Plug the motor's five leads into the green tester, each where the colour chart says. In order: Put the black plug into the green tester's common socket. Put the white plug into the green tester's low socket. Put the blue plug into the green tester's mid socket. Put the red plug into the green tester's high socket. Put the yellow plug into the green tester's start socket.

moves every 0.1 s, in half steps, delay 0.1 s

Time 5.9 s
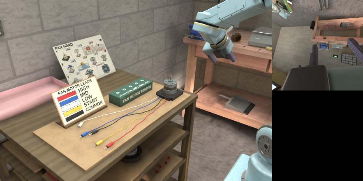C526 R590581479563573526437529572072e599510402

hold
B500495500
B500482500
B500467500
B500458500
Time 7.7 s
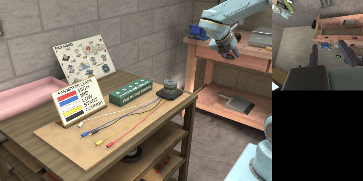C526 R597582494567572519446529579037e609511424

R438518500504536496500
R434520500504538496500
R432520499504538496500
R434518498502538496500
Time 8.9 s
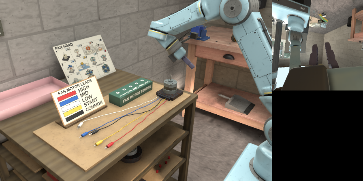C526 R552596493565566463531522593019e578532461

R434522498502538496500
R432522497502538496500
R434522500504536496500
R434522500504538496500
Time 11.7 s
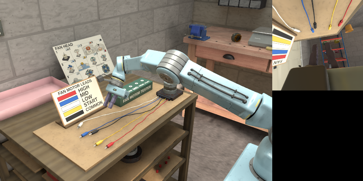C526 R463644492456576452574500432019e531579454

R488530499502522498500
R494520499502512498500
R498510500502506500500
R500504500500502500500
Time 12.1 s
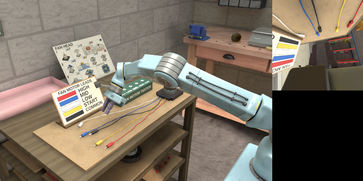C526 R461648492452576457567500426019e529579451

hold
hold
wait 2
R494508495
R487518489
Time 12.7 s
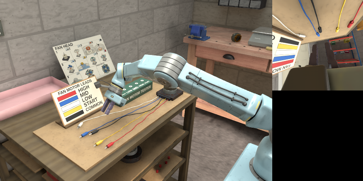C526 R461648491453576456568500426019e529580451

R476536478
R469550469
R463554464500498500500
R467550469
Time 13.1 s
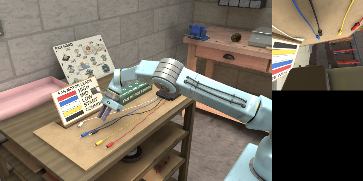C526 R455658485453576456568500427019e526587448

R476538478
R485524485e489524489
R493510493
hold
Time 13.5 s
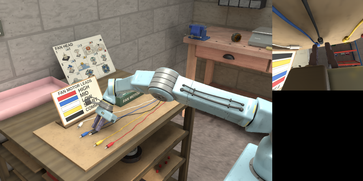C526 R451664481453577456569500427019e523593446

hold
R500500500
hold
R500506498
R500510498
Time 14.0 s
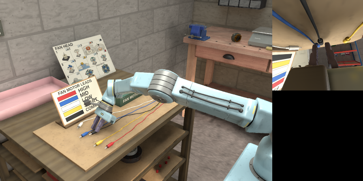C526 R451664481453576456568500427019e523593446

R498512496
R498510496
R498510496
R498510496
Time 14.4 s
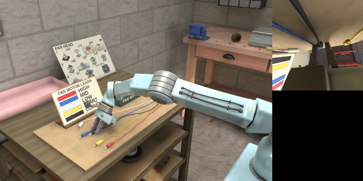C526 R451667481453576456568500427019e523594446

R500500500
hold
hold
hold
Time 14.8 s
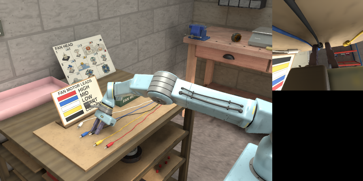C526 R451667480453576456568500427019e523594446

hold
hold
R498500500500500500481
hold
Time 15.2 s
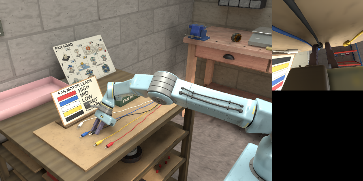C526 R450667480453576456568500427018e523594446

hold
hold
hold
hold
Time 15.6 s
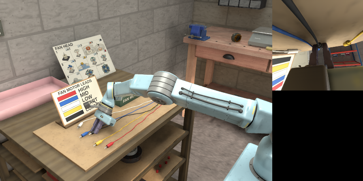C526 R450667480453576456568500427012e523594446

hold
hold
R502492502502500500500
R505482507506498499500
R513460515513494495500
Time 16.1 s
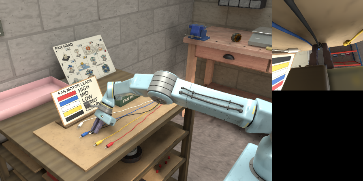C526 R451665481454577457569501427012e523592446

R520442526521490492500
R525440535527486491500
R524450539529484489500
R524458542531486489500
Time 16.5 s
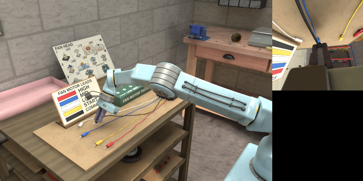C526 R456652489464589470577510437012e525584444

R524462544533486489500
R524468544531486487500
R522474544531486487500
R522476546531484489500
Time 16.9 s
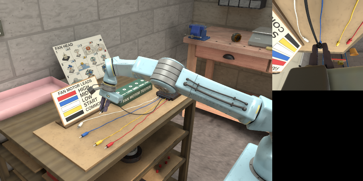C526 R461646498474596487584516447012e525580443

R522476544531484489500e497498490
R522480546531486489500
R520482544531486489500
R522482546531486489500
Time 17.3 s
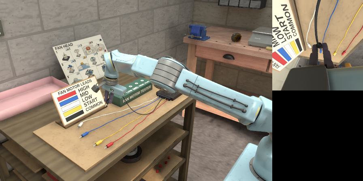C526 R466640509483598510591520464012e525580441

R522484546531484489500
R520484546531486489500
R517486548533486489500
R518488546531486489500
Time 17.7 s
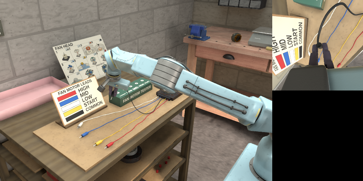C526 R470637520488594532596519480012e524579439

R517490548531486489500
R515492550531484489500
R513494551531484489500
R511496553531486489500
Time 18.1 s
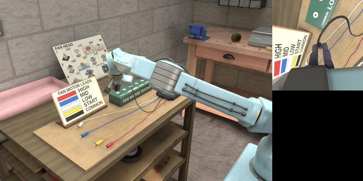C526 R473636530491587549599514494012e523581438

R509500553533486489500
R507506557533486489500e490538501
R503514557529486491500
R497522556525488490500
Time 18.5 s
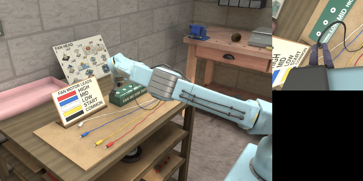C526 R474637543491572569600505508012e522588439

R491526551523490492500
R490526539517492496500
R491522527510496499500
R494512516506498499500
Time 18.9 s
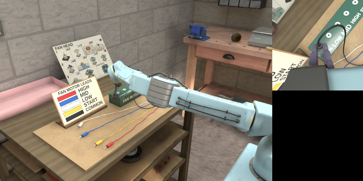C526 R473643551490565576599500513012e522598444

R497508506
R498502500
hold
hold
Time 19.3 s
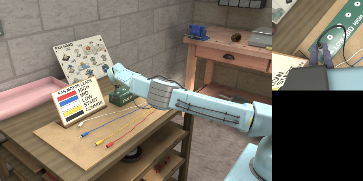C526 R472643551490564576599500514012e522599445

hold
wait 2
R498506498
R496514496
R496518498
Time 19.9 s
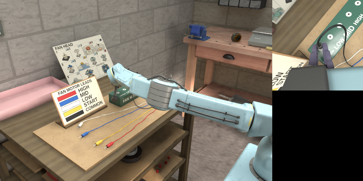C526 R472645551490564576599500514012e522600445

R500516500
R502514500
R500512500
R498512500
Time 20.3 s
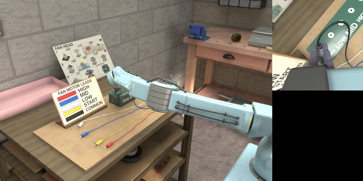C526 R472648551489564576599500514012e521602445

R500510500
hold
hold
hold
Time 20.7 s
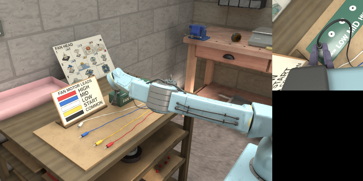C526 R472649551489564576599500514012e521603445

R500516500498500500500
R500530500496500500500
R500538498496500500500
R500540498494500499500
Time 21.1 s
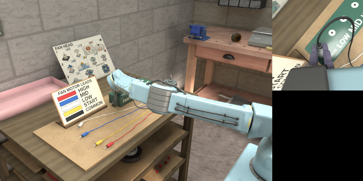C526 R472651551489564576599500514012e521604445

R500542498
hold
R500534500
hold
hold
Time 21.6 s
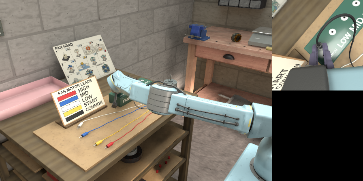C526 R472652551489564576599500514012e521605446

R500520500496502500500
R500506502500502500500
R500500502
R500498502
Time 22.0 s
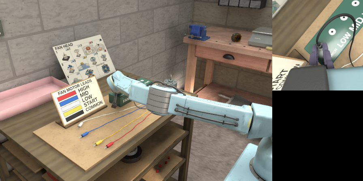C526 R472652551490564576599500513012e521605445

R500496502
hold
hold
R500500500500500500500
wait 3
R500500500500500500510
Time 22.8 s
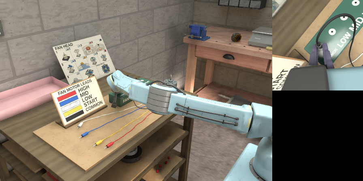C526 R472652551490565575599500513012e521604446

R500500500500500500507
hold
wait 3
R502496500
R500488498
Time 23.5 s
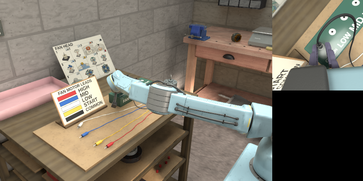C526 R472652551490565575599500513019e521604446

R501470492498502502500
R502454482493506505500
R499446472485512511500
R495446467479516514500
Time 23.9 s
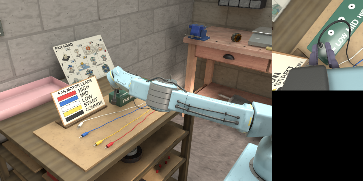C526 R472645548490567573599504510019e522597443

R495454467474520516500
R493468469472520515500
R491480471472520517500
R491486471474520518500
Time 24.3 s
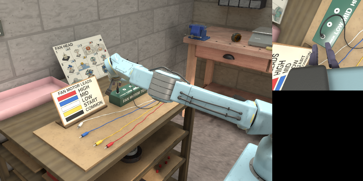C526 R470636540491581558598518491019e524589445

R489490473474520518500
R488496475472520517500
R488498475472520517500
R488500475472518515500
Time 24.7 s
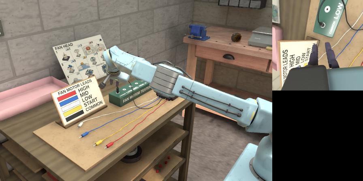C526 R468634534488589543592526471019e526587450

R486502475472518515500
R486506477474520518500
R486506477474520518500
R486508475472520517500
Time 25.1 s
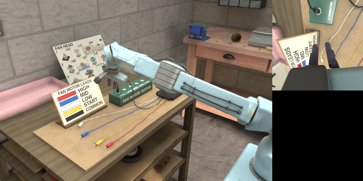C526 R465635529482594529584530455019e528586454

R486508479472520517500
R484510476474520518500
R486512477474520518500
R486512477474520518500
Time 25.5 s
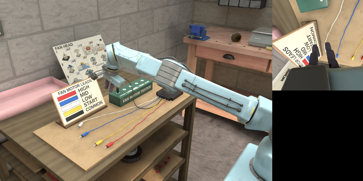C526 R461637523471595511570528434019e529586456

R484514478474518516500e499510506
R482516478472518515500
R482520478472520517500
R482520478474520518500
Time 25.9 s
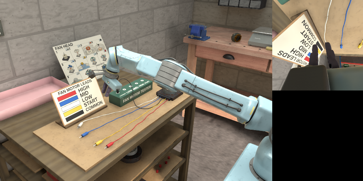C526 R458640519462593498558522421019e530587457

R478526476474520518500
R478532478474520518500
R478540480474520518500
R476546480474518516500
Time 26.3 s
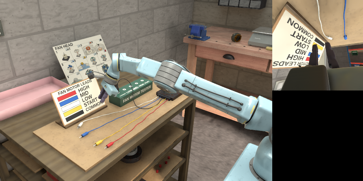C526 R454646514449585488541512410019e529589457

R475552484479516514500
R479552488483512512500
R487538493489508507500
R494520497
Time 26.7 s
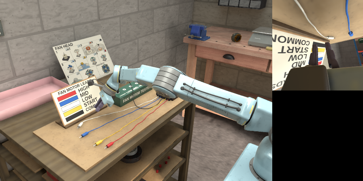C526 R449657511439577481531501405019e528596458

hold
R498502500
hold
hold
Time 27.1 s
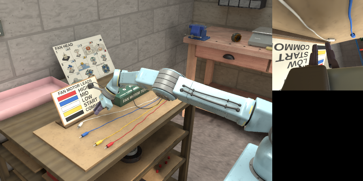C526 R448659510439577481530501405019e528597458

hold
R494508499
R486518497
R478528494498500500500
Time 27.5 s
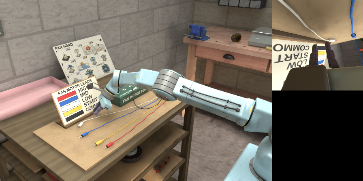C526 R446661510439577481530501405019e528599459

R473534491
R476528494
R484518494
hold
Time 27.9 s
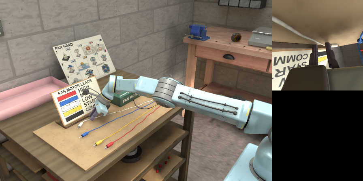C526 R442667508439577481530500405019e529607462

R498502500
R500502500500500500481
hold
hold
R500500500
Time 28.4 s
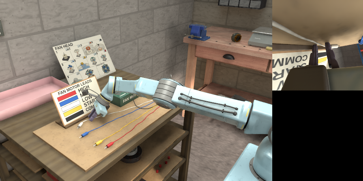C526 R442667509439577481530500405019e529608462

hold
hold
hold
hold
hold
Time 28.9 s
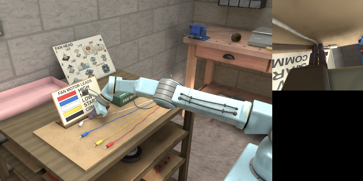C526 R442667509439577481530500405001e529608462

hold
hold
hold
R506494499
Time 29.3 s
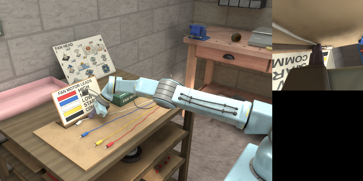C526 R442667509439577481530500405000e529608462

R513488493
R526482484e484450460
R538480478
R544492476
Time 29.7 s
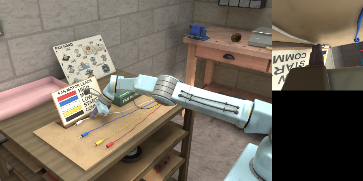C526 R446664506439577481530500405000e526597454

R544510476500500500500
R532518483
R515512489
R506506497
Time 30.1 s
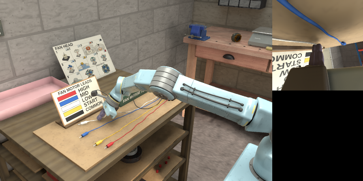C526 R454665502438577481530500405000e525591450

hold
hold
hold
hold
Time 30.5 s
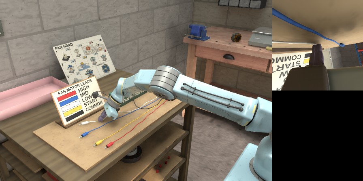C526 R454666502439577481530500405000e525590450

R500500502500500500519
hold
hold
hold
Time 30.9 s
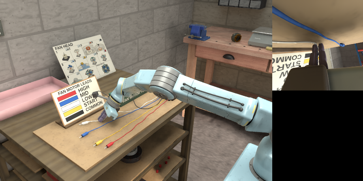C526 R454666502439577481530500405019e525591450

hold
hold
R498498500
R490490499500498500500
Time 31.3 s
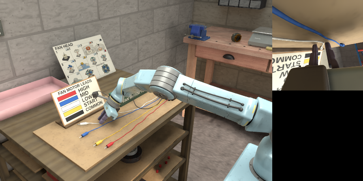C526 R454666502439577481530500405019e525591450

R478480498500496500500
R456472498500492500500
R440470496500488500500
R452480497500490500500
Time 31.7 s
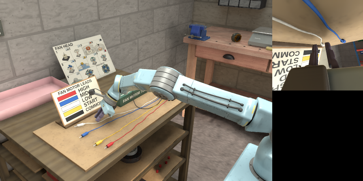C526 R445660501440577477536500407019e526595453

R474490500500494500500
R490496499
R496500500
hold
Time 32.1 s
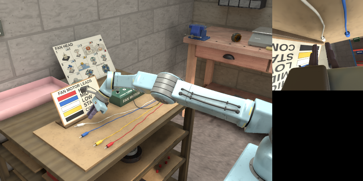C526 R442659501441577476538500408019e527599456

hold
R494502495500504502504
R487504491500508502500
R474510481500512500500
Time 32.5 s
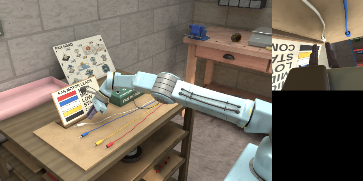C526 R440659500439576477535500406023e526599455

R464520476500514498500
R464528480500510500500
R471532489
R480524496
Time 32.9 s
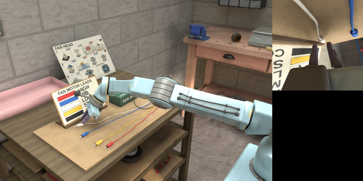C526 R434664496439577482529500404023e525606453

R488516497
R494508497
hold
R498502500500500500477
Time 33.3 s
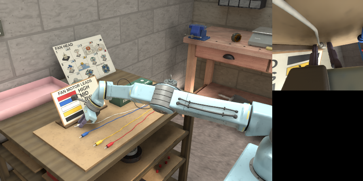C526 R432667496438577482529500404023e525609455

hold
hold
hold
R500502500
